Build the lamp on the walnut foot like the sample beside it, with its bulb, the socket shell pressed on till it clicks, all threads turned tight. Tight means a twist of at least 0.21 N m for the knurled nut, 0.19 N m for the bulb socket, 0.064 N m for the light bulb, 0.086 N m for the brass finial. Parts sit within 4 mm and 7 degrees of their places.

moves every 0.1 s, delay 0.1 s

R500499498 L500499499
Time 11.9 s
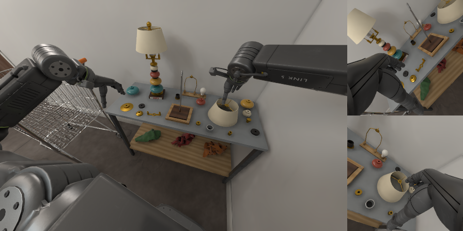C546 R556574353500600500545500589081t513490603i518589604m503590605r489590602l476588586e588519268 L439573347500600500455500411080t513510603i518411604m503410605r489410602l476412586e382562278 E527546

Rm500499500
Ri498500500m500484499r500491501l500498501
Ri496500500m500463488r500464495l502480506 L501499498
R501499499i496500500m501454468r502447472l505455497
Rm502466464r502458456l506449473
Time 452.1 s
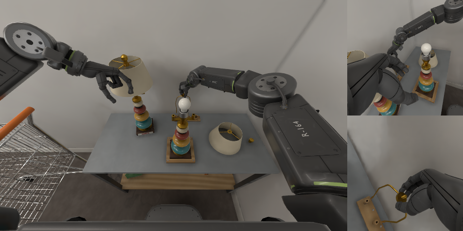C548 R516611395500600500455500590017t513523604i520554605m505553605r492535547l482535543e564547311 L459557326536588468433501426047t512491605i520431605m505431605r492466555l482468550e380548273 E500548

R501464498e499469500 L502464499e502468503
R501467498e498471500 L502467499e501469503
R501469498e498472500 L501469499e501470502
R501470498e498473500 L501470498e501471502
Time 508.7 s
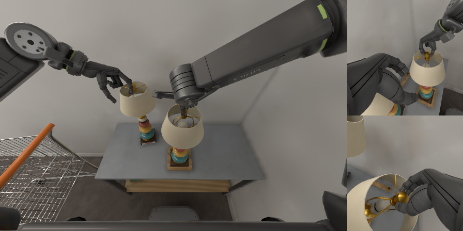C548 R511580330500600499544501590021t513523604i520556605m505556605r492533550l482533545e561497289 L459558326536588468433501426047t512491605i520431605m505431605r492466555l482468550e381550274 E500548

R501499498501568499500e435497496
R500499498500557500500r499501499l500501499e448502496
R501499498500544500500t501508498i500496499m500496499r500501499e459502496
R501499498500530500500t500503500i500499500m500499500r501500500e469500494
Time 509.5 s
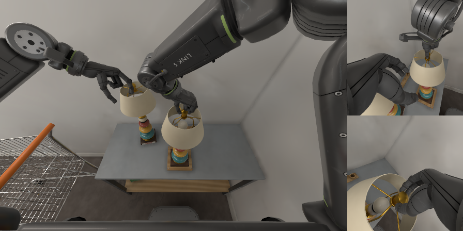C548 R511580330500600500597500522024t512521604i520557605m505558605r492533549l482534544e539496286 L459558326536588468433501426047t512491605i520431605m505431605r492466555l482468550e381551274 E500548

R502500499500450500500t500497500m500503500
R501499499500438500500t500498500i500503500r500500502l500500501
R501499498500433500500r500500503l500500502e555498499
R500499497500431501500e568509505
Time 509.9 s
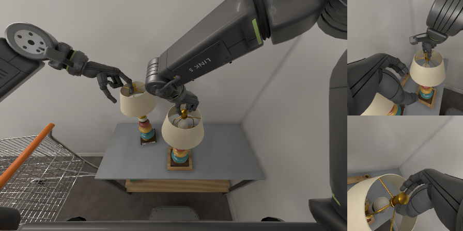C548 R511580330500600499574500567030t513518605i520561606m505561605r492533550l482533545e553494286 L460558326536588468433501426047t512491605i520431605m505431605r492466555l482468550e381550274 E500548

R500499497500430501500
R501499498500430501500r500500501l500500501
R502500499500430501500r500500502l501499502
R502500499500430501500l501499502
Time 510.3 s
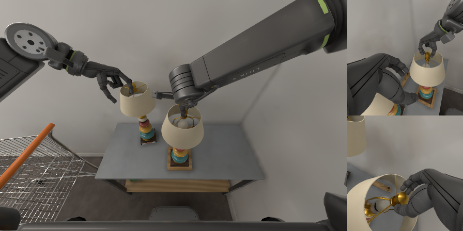C548 R511580330501600499507501600031t513518604i520561606m505561605r492533552l482533547e575499287 L459558326536588468433501426047t512491605i520431605m505431605r492466555l482468550e381551274 E500548

R502500498501433501500l501499502e556529496
R502499499501444501500m501500500r500500501
R501499500501457501500t500503500i500496500m501497500r500501502l500500502
R500498500501471502500t500505500i500494500m500495500
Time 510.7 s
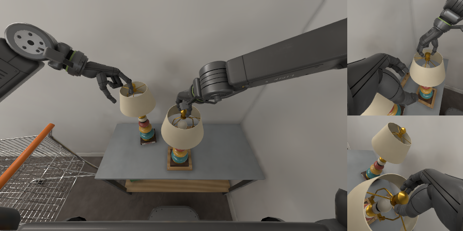C548 R511581330501600499438501578029t513518604i520560606m505560606r492533555l483532549e590507286 L459558326536588468433501426047t512491605i520431605m505431605r492466555l482468550e380551274 E500548

R500499500501480501500t500505500i500494500m500494500
Rt500505500i500494500m500494500
Rt500501500i500498500m500499500
R501500499500506500500t500506499i499497499m500498499r500500499l500501499
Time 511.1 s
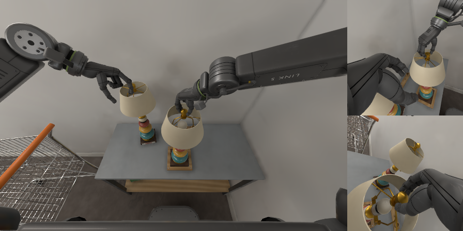C548 R511580330500600501425500566022t513521605i520555606m505556606r492534556l482532550e593511286 L459558326536588468433501426047t512491605i520431605m505431605r492466555l482468550e380551274 E500548

R501500498499517500500t500511497i499495498m500496498r500500497l500500498e495498502
R501500498499535500500t501513496i499494498m500494497
R501500499500551500500r500500497l501500498
R500499499501562500500l501501498
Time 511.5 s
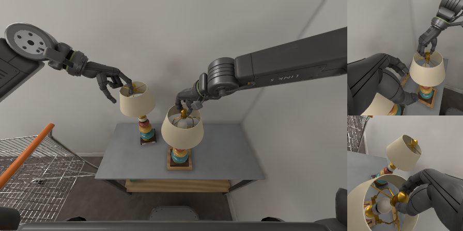C548 R511581330501600499441501581021t512522604i520555605m506556605r492534553l482532548e589508287 L459558326536588468433501426047t512491605i520431605m505431605r492466555l482468550e380551274 E500548

R500499500502568500500r500500498
R500499499502570500500r500500498l500500498e435475507
R501499499501570500500e430477505
R501499499501570500500r500500498l500500498e428481502
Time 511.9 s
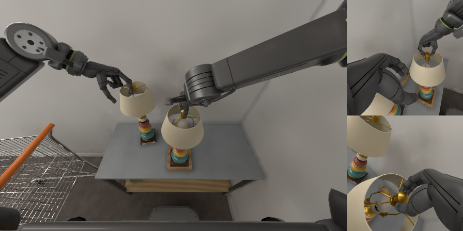C548 R511581330500600499508501600021t513522604i520555605m506556605r492534551l483533546e572500289 L459558326536588468433501426047t512491605i520431605m505431605r492466555l482468550e381551274 E500548

R501499498501570499500e424483496
R501499498501570499500e426489493
R501499498500568499500r499501498l500501499e434497495
R500499498500557500500e448501496
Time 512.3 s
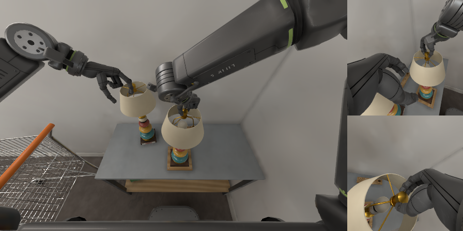C548 R511581330500600500575500567021t513522604i520555605m506556605r492534549l482533544e550496288 L459558326536588468433501426047t512491605i520431605m505431605r492466555l482468550e381551274 E500548

R500499498500543500500t501509498i499496499m499496499r500500499e459502495
R501499498500529500500t500503500i500498500m500499500r500500501l500499500e469500494
R501499498500518500500t500499500i500501500m500501500
R501499498500504500500t500499500i500501500r500500501
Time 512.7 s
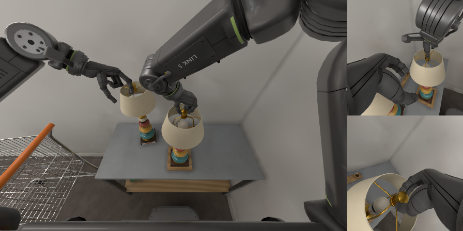C548 R511580330500600500597500523023t512521604i520556606m505557606r492534548l482533544e539496286 L459558326536588468433501426047t512491605i520431605m505431605r492466555l482468550e381550274 E500548

R501500499500488500500t501498500i500502500m500501500l501500501e512502505
R502500499500466500500t501498500i500502500m500502500e530501507
R502500499500448500500t500497500i500503500m500503500
R502499499500436500500t500498500e552496501
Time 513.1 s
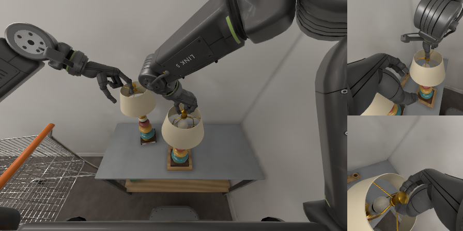C548 R511581330500600499592500539027t513519604i520558606m505559606r492534549l482533545e546495287 L460558326536588468433501426047t512491605i520431605m505431605r492466555l482468550e381551274 E500548

R501499498500430501500i500502500r500500502l500500501e560500501
R500499497500428501500r500500503l500499502e571511505
R500499498501428501500r500500503
R501499498501428501500r500500503l500499502
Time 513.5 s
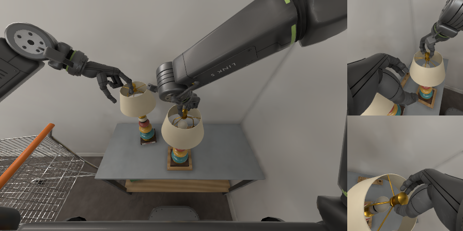C548 R511580330500600499532501595030t513518604i520561606m505561606r492534552l482532546e565497288 L459558326536588468433501426047t512491605i520431605m505431605r492466555l482468550e381551274 E500548

R502499499501428501500
R502499498500428501500r500500502l500500501
R502500498500430501500r500500502l501500501e555529496
R501499499501442501500
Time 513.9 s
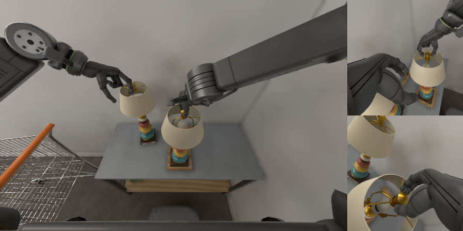C548 R511580330501600499465502594031t513518604i520561606m505561606r492534554l482532548e586505286 L459558326536588468433501426047t512491605i520431605m505431605r492466555l482468550e380550274 E500548

R501499500501456502500l500500501
R500499501501474502500
hold
Rl500501501
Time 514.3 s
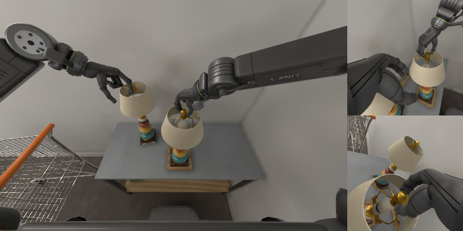C548 R511581330500600500425500566031t512518604i520561606m505561606r492534555l482532549e593511286 L459558326536588468433501426047t512491605i520431605m505431605r492466555l482468550e380551274 E500548

hold
R501499498
hold
hold
R501500499500502500500
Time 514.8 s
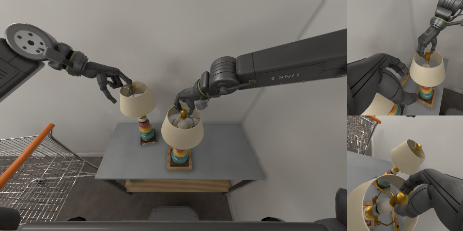C548 R511581330500600500425500566031t512518604i520561606m505561606r492534555l482533550e594511286 L459558326536588468433501426047t512491605i520431605m505431605r492466555l482468550e380551274 E500548

R501500499500504500500
R502500499500505500500
R502499498500505500500t500503500i500496500m500496500
R502499498500501500500t500505500i500494500m500494500
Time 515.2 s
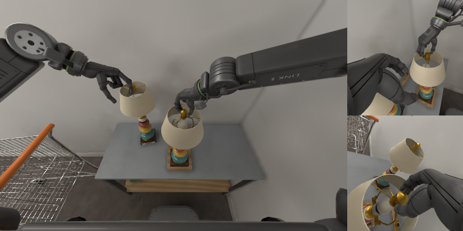C548 R511581330500600500428500569029t513518604i520560606m505560606r492534555l482533550e593510286 L459558326536588468433501426047t512491605i520431605m505431605r492466555l482468550e381551274 E500548

R501499498501496500500i500494500m500494500
R501499499501494500500t500504500i500493500m500494500
R501500499500497500500t500502500i499497499m500498499
R501500499500506500500t500507498i499496498m500497498r500500499e499502502
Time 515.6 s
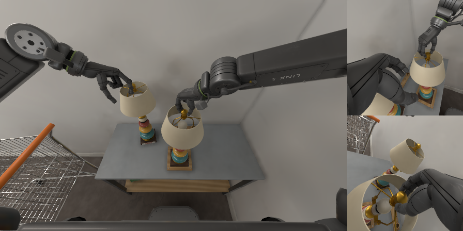C548 R511581330500600500425500566022t513520605i520555606m505555606r492534555l482533550e594511286 L459558326536588468433501426047t512491605i520431605m505431605r492466555l482468550e381551274 E500548

R501500498500517500500t501512497i499495498m500496498r500500497l501500498
R501500498500535500500t501513497i499493498m500495498e483489503
R501500498500551500500l501500498
R500499499500562500500r500500498l500500498
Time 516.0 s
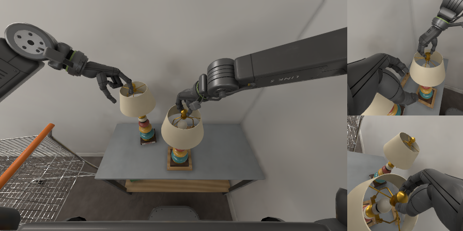C548 R511581330500600499455501589021t512522604i521555605m506555605r492534552l483533548e590508287 L459558326536588468433501426047t512491605i520431605m505431605r492466555l482468550e380551274 E500548

R500499499501568500500t501511497r500500498l500500498e443475509
R500499500501570500500e432473506
R500499499501570499500m499495498r500500498l500500498
R501499499501570499500e427482503
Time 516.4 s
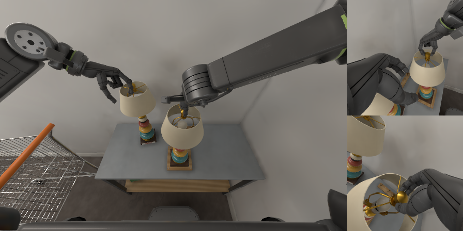C548 R511580330500600499518501598021t512522604i520555605m505555605r492534550l482533546e572500289 L459558326536588468433501426047t512491605i520431605m505431605r492466555l482468550e381551274 E500548

R501499498501570499500t502512497r500500498l500501498e424483496
R501499498501571499500e425487493
R501499498501569499500e434496495
R500499498501557499500r499501499l500501499e447501496
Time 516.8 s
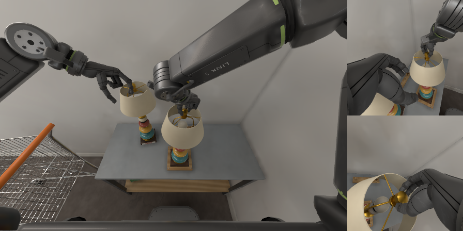C548 R512581330500600500581500559020t512522604i520555605m505555605r492534549l482534544e550496288 L459558326536588468433501426047t512491605i520431605m505431605r492466555l482468550e381551274 E500548

R500499498500543500500t502509498i499495499m500496499e459502495
R501499498500529500500t501503500i500498500m500499500r501500500e469501494
R502499498500518500500t500499500i500501500m500501500r501499501l500499501
R502500498500503500500t500499500
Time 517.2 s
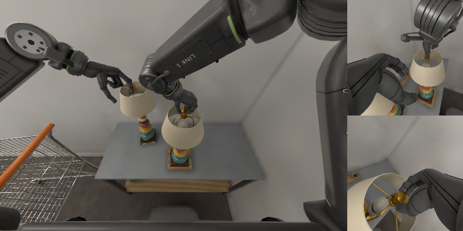C548 R511580330500600500598500521023t512520605i521556606m505556606r493534548l482534544e539496286 L459558326536588468433501426047t512491605i520431605m505431605r492466555l482468550e381550274 E500548

R501500499500488500500t500498500i500502500m500502500e512502506
R501500499500467500500t500498500i500502500m500503500e530501508
R502500499500450500500t500496500i500504500m500504500
R502499499500438500500t500498500r500500501l500500501
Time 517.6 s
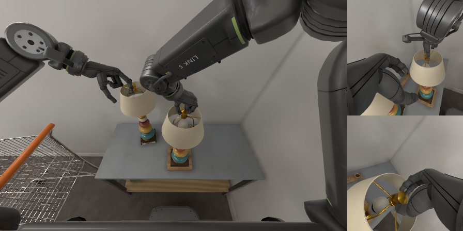C548 R512581330500600499589500545028t512518604i521559606m505559605r493534549l482534544e546496287 L460558326536588468433501426047t512491605i520431605m505431605r492466555l482468550e381550274 E500548

R501499498500432500500t501499500m500502500r499500503l501499503e555497498
R500499497500430501500i499501500r499499503e567509504
R500499497500430501500
R501499498500431501500r500500502l500500501
